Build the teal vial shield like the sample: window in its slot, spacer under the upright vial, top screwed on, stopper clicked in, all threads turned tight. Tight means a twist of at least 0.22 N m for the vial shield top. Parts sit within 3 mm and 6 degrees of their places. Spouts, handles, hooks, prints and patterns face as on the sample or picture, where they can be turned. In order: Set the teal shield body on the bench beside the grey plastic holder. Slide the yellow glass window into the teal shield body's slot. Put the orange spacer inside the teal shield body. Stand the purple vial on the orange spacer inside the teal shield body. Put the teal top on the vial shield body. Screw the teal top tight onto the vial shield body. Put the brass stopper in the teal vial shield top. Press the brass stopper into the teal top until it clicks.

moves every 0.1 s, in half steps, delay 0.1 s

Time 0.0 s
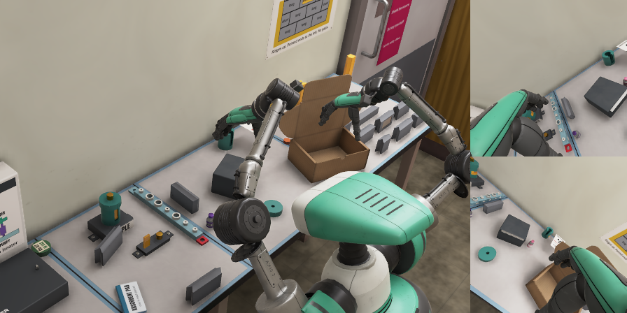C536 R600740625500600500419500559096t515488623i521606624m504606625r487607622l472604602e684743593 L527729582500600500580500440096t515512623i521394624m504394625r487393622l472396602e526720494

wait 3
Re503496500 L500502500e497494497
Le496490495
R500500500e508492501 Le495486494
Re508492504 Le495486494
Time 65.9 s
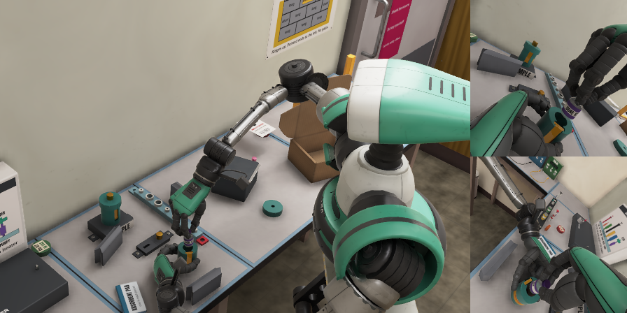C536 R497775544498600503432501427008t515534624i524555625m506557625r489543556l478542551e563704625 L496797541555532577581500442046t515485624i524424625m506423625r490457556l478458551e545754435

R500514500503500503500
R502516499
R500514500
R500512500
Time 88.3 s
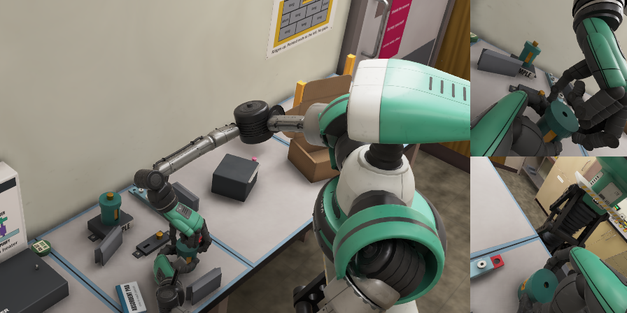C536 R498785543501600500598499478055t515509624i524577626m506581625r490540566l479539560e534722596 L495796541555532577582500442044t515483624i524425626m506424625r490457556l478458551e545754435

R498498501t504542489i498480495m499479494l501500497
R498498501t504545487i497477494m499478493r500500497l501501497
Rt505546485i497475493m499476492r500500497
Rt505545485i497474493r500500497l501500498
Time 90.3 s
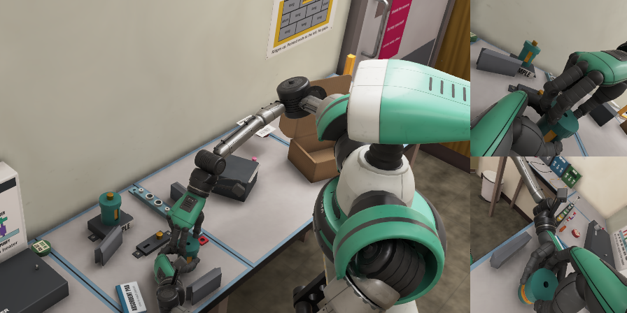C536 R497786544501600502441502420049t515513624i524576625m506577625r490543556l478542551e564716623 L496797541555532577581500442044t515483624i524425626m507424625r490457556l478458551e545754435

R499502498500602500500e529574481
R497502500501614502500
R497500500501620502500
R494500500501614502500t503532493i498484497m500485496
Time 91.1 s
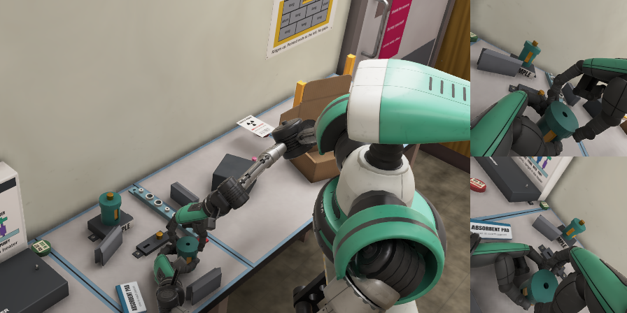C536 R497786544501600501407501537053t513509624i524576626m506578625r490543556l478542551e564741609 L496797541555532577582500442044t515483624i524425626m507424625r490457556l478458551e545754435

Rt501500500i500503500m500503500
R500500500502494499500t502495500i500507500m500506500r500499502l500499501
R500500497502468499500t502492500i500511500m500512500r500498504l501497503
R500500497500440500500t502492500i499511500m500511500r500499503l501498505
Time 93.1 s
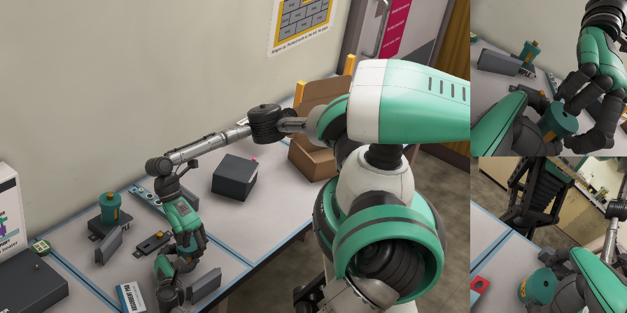C536 R497785543500600498585499447064t515507624i524585625m507586625r490540566l478539559e541727601 L495797541555532577582500442044t515483624i524425626m507424625r490457556l478458551e545754435

R500498500503426500500t500504500i500495500m500495500
R501500502503460500500t500504500i500495500m500495500
R501500502t500504500i500495500m500495500
R501500502503498500500t500504500i500495500m500495500
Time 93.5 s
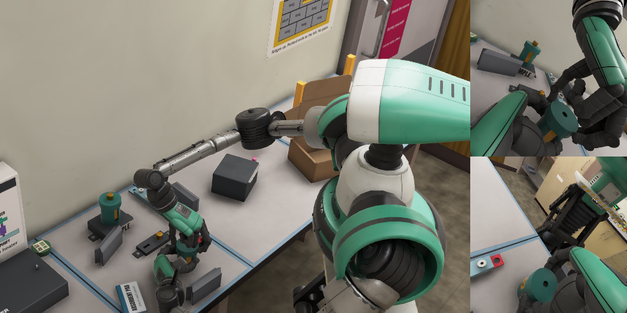C536 R497785544501600499598499478055t515511624i524580625m507582625r490540566l478539559e536726595 L495797541555532577582500442044t515483624i524425626m507424625r490457556l478458551e545754435

Rt500504500i500501500m499500500
Rt500509499i500496500m500496499
R498500501500520500500t502526495i499488498m500488497r500500498l501500498
R500500500500550500500t504540489i498478496m500479494r500500497
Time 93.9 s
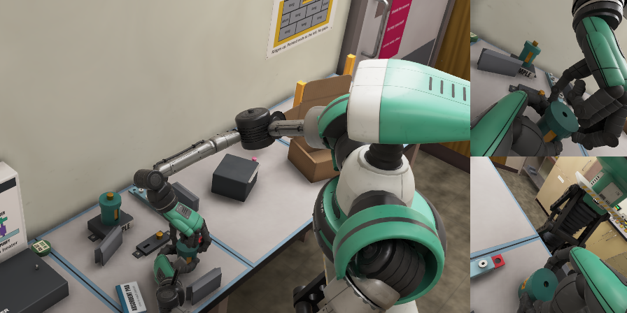C536 R497785544501600500598499478052t515513624i524579625m506581625r490540566l478539559e536726595 L495797541555532577582500442044t515483624i524425626m507424625r490457556l478458551e545754435

R503500500500582500500t504543486i498476495m499477493l501500497e540504547
R502500499500604500500t505544485i498474494m499475492r500500497 Lt506455483i497526492m499522493
R500502500500614500500r500500497l501500498
R500502500500618500500t505545484i497476494l500500498e577494573
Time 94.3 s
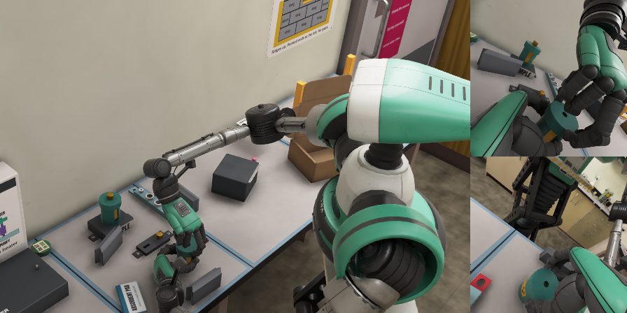C536 R497786543501600501561500421049t514515624i525577625m507579625r490540562l479539556e546727606 L495797541555532577582500442044t516484624i524425626m507424625r490457556l478458551e545753435

R500502500500618500500r500500497l500500498
R498502501498618501500
R497502500500614503500t505545484r500501497l500501498
R496502501501608502500
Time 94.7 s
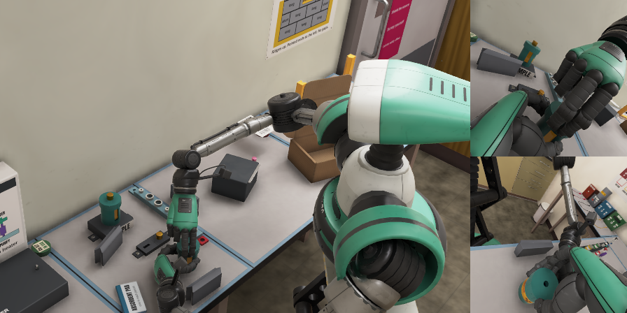C536 R497786544501600501495501400049t515515624i524578625m507579625r490540559l479540554e558725616 L496797541555532577581500442044t516484624i524425626m507424625r490457556l478458551e545754435

R496504501500602500500
R497504500498598501500m499477493r499501498l500501498e545516510
R496502498500596503500e545554491
R494502500501594502500e535572476
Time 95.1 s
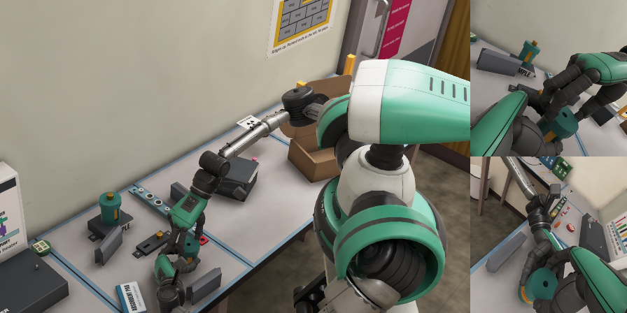C536 R497786544501600501431502427049t517514624i524577625m507578625r490541557l478541552e568723622 L496797541555532577581500442044t516484624i524425626m507424625r490457556l478458551e545754435

R494502502501590502500m499478493r500502499
R494502502501578502500
R494500502501566502500
R494500502501552502500
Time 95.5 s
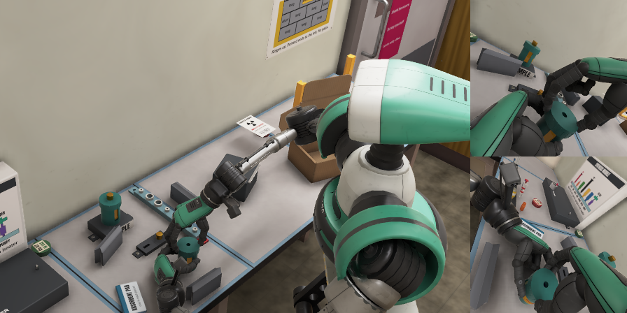C536 R497786544501600501402502481049t514514624i524576625m507578625r490543556l478541551e572737616 L496797541555532577581500442044t516484624i524425626m507424625r490457556l478458551e545754435

R495500504501540502500
R497500505501524502500
hold
Rt511546484
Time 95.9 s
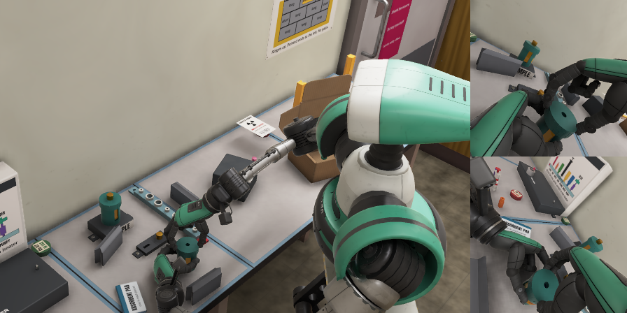C536 R497786544501600501400501498048t511514624i525576625m507579625r490543556l478541551e572741613 L496797541556532577581500441043t516482624i524425626m507423626r490457556l478458551e545754435

hold
hold
R501502504502510499500
R501502504502518499500
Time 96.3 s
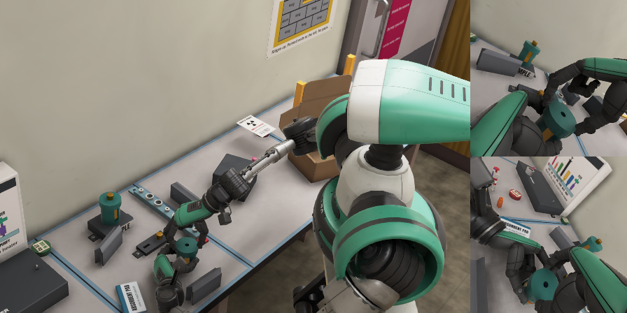C536 R496786543501600501400501500049t514514624i524576625m507579625r490543556l478541551e572742612 L496796541556532577581500441042t516482624i524425626m507423626r490457556l478458551e545754435

R501502504502522499500
R502502506503522500500
Rt509546484
R502502506502508499500
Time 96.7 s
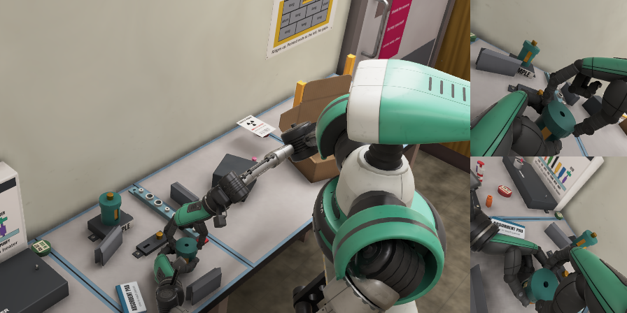C536 R496786543501600501401501511049t513514624i525576625m507579625r490543556l478541551e571744610 L496797541556532577581500441042t516481624i524425626m507423626r490457556l478458551e545754435

hold
Rt510546484 Lt506458484m499523491
hold
Rt505525495i498488498m499488497
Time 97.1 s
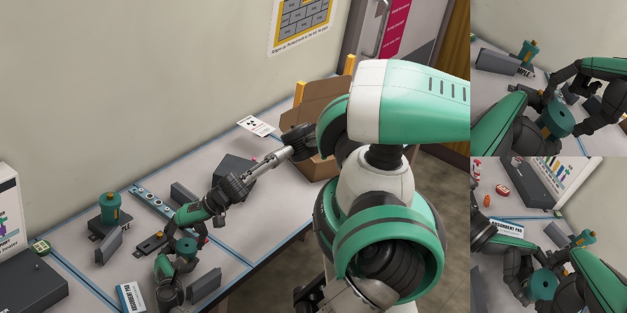C536 R496786543501600501401501512048t514514624i525576625m507578625r490543556l478541551e571744609 L496797541556532577581500441041t516481624i524426625m507423626r490457556l478458551e545754435

Rt499500500i500499500m501501500
Rt499499500i499500500m501502500
Rt499498500i499501500m501503500
Rt499498500i499501500m500503500 L500498500
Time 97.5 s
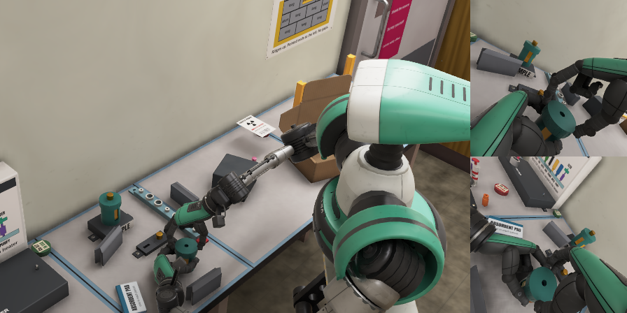C536 R497786544502600502401501513052t514512624i526579625m507579625r490543556l478541551e571744609 L496797541555532577581500442041t516482624i524426625m507424625r490457556l478458551e545754435

R503500500t499498500i500502500m500503500
Rt500493499i499508500m500508500r500498504l500500502 Li497524493m498521493
Rt501490499i498515499m499513500l500499503
Rt501492500i498511500m499510500r500498507l501498506
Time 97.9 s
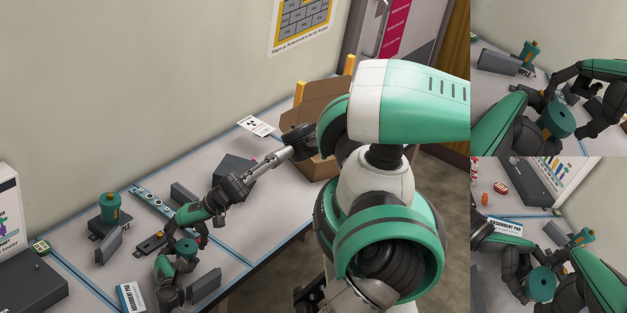C536 R497786544502600502401501513062t514508624i525584625m507585625r490542557l478541552e571744609 L496797541555532577581500442041t516482624i523427625m507424625r490457556l478458551e545754435

Rt501497501i499505500m499503500r500500504l500499504
Ri500503500m500498500r500500504
Ri500504500r500500502l500500502
R498494501r500500502
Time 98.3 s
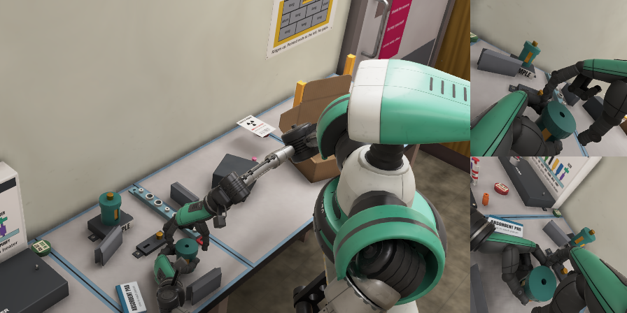C536 R497786544502600502401501513072t515503625i524589626m506591625r490541564l478540557e571744609 L496797541555531577582500442041t516482624i523427625m506425625r490457556l478458551e545754435

R498482501r500500502
R495472504t500504500i500495500m500495500r500499502l501499502
R492466506500496500500t500510500i500489500m500489500
R481478518500490500500t500510500m500488500
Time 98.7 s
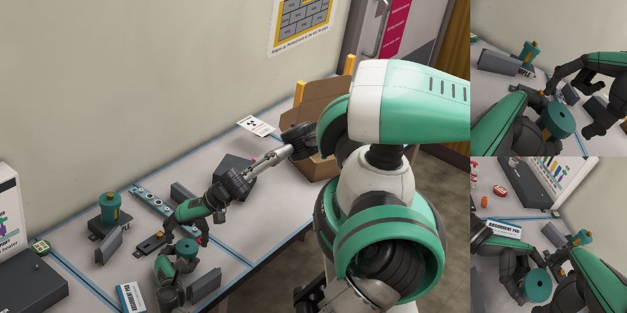C536 R497782544502600502401501513069t515505625i524588626m507588625r490541566l479539559e570744610 L496796541555532577582500442041t516482624i523427625m506425625r490457556l478458551e545754435

R466502537500480500500t500510500i500490500m500488500
R448524554500472500500t500510500i500490500m500495500
R441530563498466501500t500509500i500495500m500495500
R439532564498466501500t500502500i500496500m500497500
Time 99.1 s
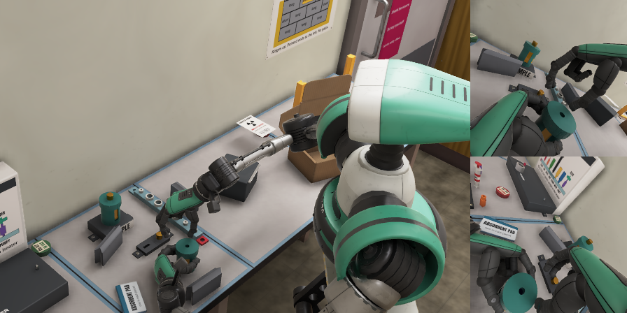C536 R489783552502600502400502498043t515517625i524575626m507575625r490540566l479539559e571739614 L496796541555532577582501442041t516483624i523427625m506425625r490457556l478458551e545754435

R444530560498468501500m500499500
R452524548500474500500t500505499i500495499m500497499r500500499l500501499
R464518535500482500500t500502500i500499500m500499500r499500500l500501500 Lt504456483i498522493
R478510521498490501500t500506499i500497499m500497499r500500499
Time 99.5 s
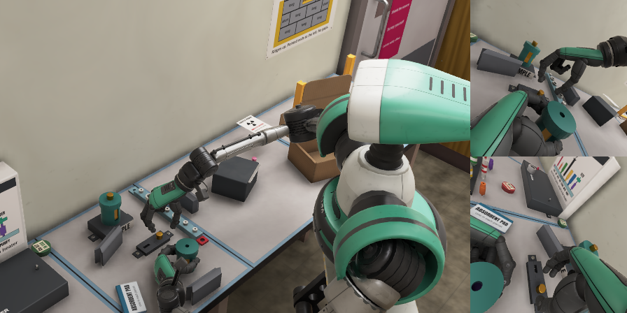C536 R478789564502600502403502476035t515522624i524571625m506572625r490540566l479539559e570734617 L496796541555532577582501442041t516482624i523427625m506425625r490457556l478458551e545754435

Rt500499500i500501500m500501500r500500501l500500501
Rt500499500i500501500
R500500500
Rm500500501
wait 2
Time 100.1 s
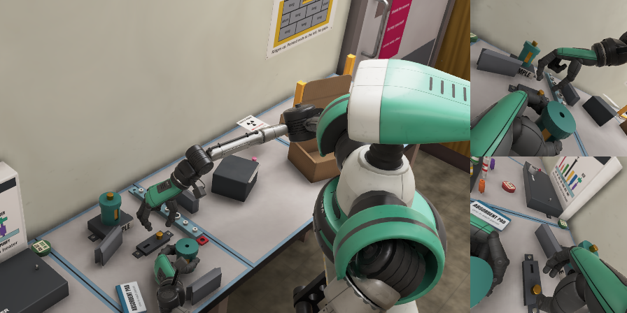C536 R476790565501600501403501475036t515521624i524572625m507572626r490540566l478539560e570733617 L496796541555532577582500442041t515482624i523427625m506425625r490457556l478458551e545754435

hold
R502502499
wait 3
R501510502500498500500
R501522502
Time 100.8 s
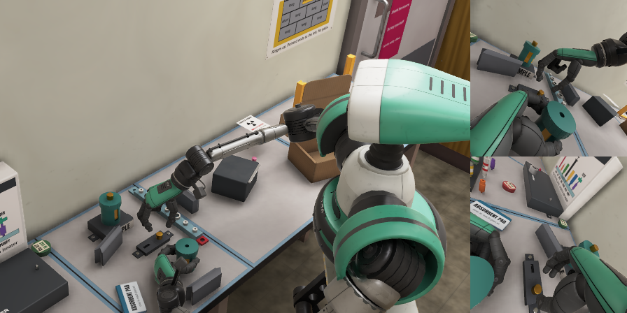C536 R477790565501600501403501475036t515521624i524572625m506572626r490540566l478539560e570734617 L496796541555532577582500442041t515482624i523427625m506425625r490457556l478458551e545754435

R503534500
R502534499t500503500i500497500m500497500
R500532500503500500500t500505500i500495500m500494500
R500526500t500505500
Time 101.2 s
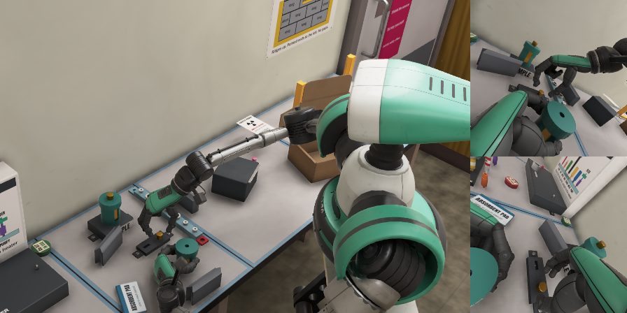C536 R477796565501600501403501474033t515523624i524571625m506571626r490540566l478539560e571736616 L496796541555532577582500442041t515482624i523427625m506425625r490457556l478458551e545754435

Rt500504500i500495500m500494500
R500504500t500504500i500495500m500494500
Rt500504500i500495500m500494500
Rt500504500i500495500m500494500
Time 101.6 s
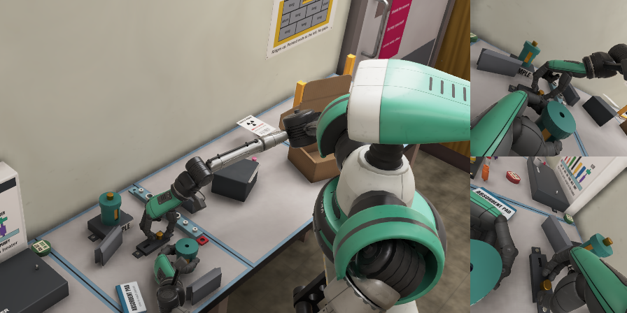C536 R477799565501600502403502474022t515527624i524565625m506564626r490540566l478539560e571737616 L496796541555532577582500442041t515482624i523427625m506425625r490457556l478458551e545754435

Rt500504500i500495500m500494500
R500500500t500504500i500495500m500494500
Rt500499500i500495500m500499499
Ri500495500
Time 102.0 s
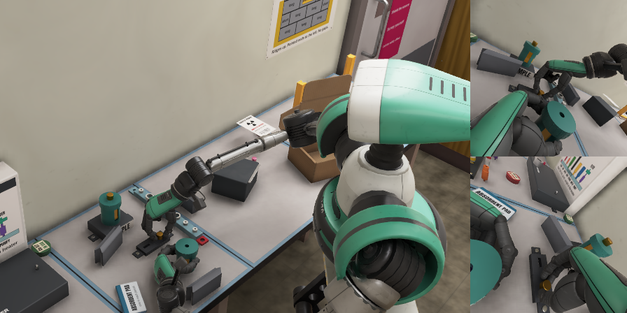C536 R477799565501600502403502474014t515530625i524559626m507558626r490540566l478539560e571737616 L496796541555532577582500442041t515482624i523427625m506425625r490457556l478458551e545754435

Ri500495500
R500494500t500501500i500494500
R500482500t500510497i499496498m499495498r500500499l501500499
R500470500t501517495i498494497m499492497r500500497l501500497 Lt503456484
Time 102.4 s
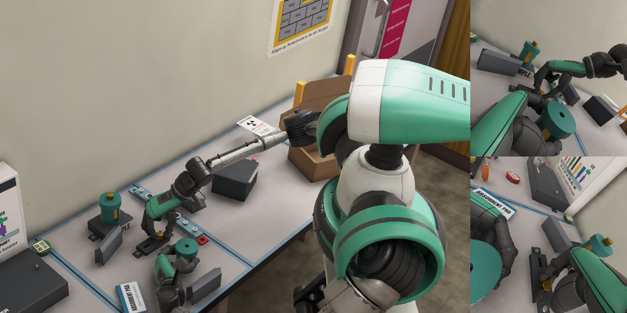C536 R477799565501600502403502474013t515529625i524555626m507559625r490540566l478539560e571737616 L496796541555532577582500442041t515482624i523427625m506425625r490457556l478458551e545754435

R502462499t502518494m499491496
R506450495500496500500t502516495i498494497r500500497
R511434488500492500500t501517495i498493497m500489495r500500497l501500497
R521428475500484500500t501519494i498492496m500488494
